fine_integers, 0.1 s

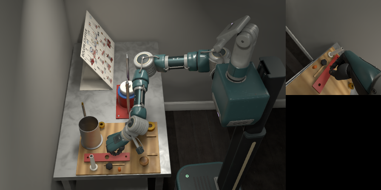R 554 59 104, 2 -15 -99, 98 18 -1, 0, tips 15 39 125, 17 52 126, 6 43 74, -10 40 66, -22 39 59. Base. Camera 518 886 1428, -7 -66 -75, -99 11 0
55427,5928,10358,19416,23243,-1538,0,1510,3910,12462,1667,5191,12577,624,4312,7422,-965,4031,6597,-2171,3895,5936,0,0,0

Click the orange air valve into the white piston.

55422,5919,10335,19425,23239,-1537,0,1510,4610,12262,1767,4391,12377,624,4312,7222,-965,4031,6498,-2071,3895,5836,6,7,1
